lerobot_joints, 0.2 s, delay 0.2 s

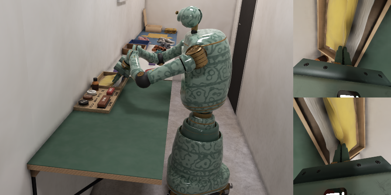R joints 62 29 -51 109 68 -115 2, 600 -149 57, 56 1 -83, 83 -1 56, 2. L joints 75 12 -69 95 70 -116 17, 597 17 55, 55 0 -84, -84 1 -55, 3. Torso joints 224. Base. Camera 232 1841 674, 8 -93 -36, -99 -10 6
{"right_j1.pos": 61.9, "right_j2.pos": 29.0, "right_j3.pos": -50.6, "right_j4.pos": 108.7, "right_j5.pos": 67.9, "right_j6.pos": -115.2, "right_j7.pos": 1.6, "right_grip.pos": 2, "left_j1.pos": 75.3, "left_j2.pos": 12.2, "left_j3.pos": -68.9, "left_j4.pos": 95.4, "left_j5.pos": 69.8, "left_j6.pos": -116.0, "left_j7.pos": 16.9, "left_grip.pos": 2, "t1.pos": 223.8, "forward.pos": 0.0, "left.pos": 0.0, "turn_left.pos": 0.0}

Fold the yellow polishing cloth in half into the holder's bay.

{"right_j1.pos": 61.9, "right_j2.pos": 29.1, "right_j3.pos": -50.5, "right_j4.pos": 108.8, "right_j5.pos": 68.1, "right_j6.pos": -115.2, "right_j7.pos": 1.6, "right_grip.pos": 16, "left_j1.pos": 75.3, "left_j2.pos": 12.1, "left_j3.pos": -68.9, "left_j4.pos": 95.4, "left_j5.pos": 69.8, "left_j6.pos": -116.0, "left_j7.pos": 16.9, "left_grip.pos": 16, "t1.pos": 223.8, "forward.pos": 0.0, "left.pos": -0.1, "turn_left.pos": 0.0}
